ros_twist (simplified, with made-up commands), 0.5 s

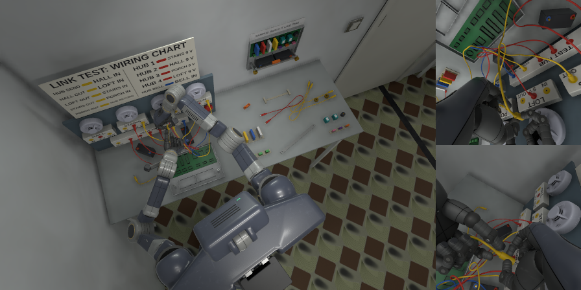R 636 -42 291, -15 -11 -98, 39 91 -17, 0, tips 18 34 106, 19 55 108, 6 45 63, -10 43 56, -22 42 50. L 600 -30 302, 92 -40 0, 10 24 97, 15, tips 15 -25 124, 15 -68 125, 6 -43 74, -10 -40 66, -21 -39 60. Base. Camera 34 44 1474, 31 -18 -93, -57 -82 -3

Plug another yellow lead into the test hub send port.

right_twist: {linear: {x: 0.000, y: 0.000, z: 0.000}, angular: {x: 0.00, y: 0.00, z: 0.00}}
right_gripper: {position: 0.000}
right_thumb: {thumb_x: 0.003, thumb_y: 0.000, thumb_z: 0.002}
right_index: {index_x: 0.000, index_y: 0.000, index_z: 0.000}
right_middle: {middle_x: 0.000, middle_y: 0.000, middle_z: 0.000}
right_ring: {ring_x: 0.000, ring_y: 0.000, ring_z: 0.000}
right_little: {little_x: 0.000, little_y: 0.000, little_z: 0.000}
left_twist: {linear: {x: 0.012, y: -0.004, z: -0.001}, angular: {x: 0.00, y: 0.00, z: 0.00}}
left_gripper: {position: 0.015}
left_thumb: {thumb_x: 0.000, thumb_y: 0.000, thumb_z: 0.000}
left_index: {index_x: 0.000, index_y: 0.000, index_z: 0.000}
left_middle: {middle_x: 0.000, middle_y: 0.000, middle_z: 0.000}
left_ring: {ring_x: 0.000, ring_y: 0.000, ring_z: 0.000}
left_little: {little_x: 0.000, little_y: 0.000, little_z: 0.000}
cmd_vel: {linear: {x: 0.000, y: 0.000}, angular: {z: 0.000}}
